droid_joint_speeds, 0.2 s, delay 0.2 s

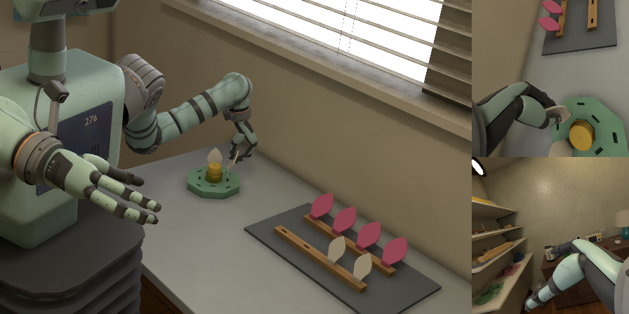R joints -2 107 37 136 70 -59 155, 440 -253 534, 67 64 -38, 73 -66 17, 81, tips 13 -10 103, 18 89 104, 3 90 105. L joints -20 31 71 96 92 -131 22, 60 651 96, -34 -24 -91, -78 -48 41, 3, tips 13 -31 105, 18 -46 105, 3 -46 105. Torso joints 283. Base. Camera 852 -786 937, -43 78 -46, 85 52 9

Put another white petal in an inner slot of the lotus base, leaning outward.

[0.00, 0.01, -0.01, -0.01, -0.01, 0.01, 0.01, 0.00, 0.000, 0.000, 0.000, 0.000, 0.000, 0.000, 0.000, 0.000, 0.000, 0.00, -0.01, -0.01, 0.00, -0.01, 0.00, 0.00, 1.00, 0.000, 0.000, 0.000, 0.000, 0.000, 0.000, 0.000, 0.000, 0.000, 0.000, 0.000, 0.000, 0.00]
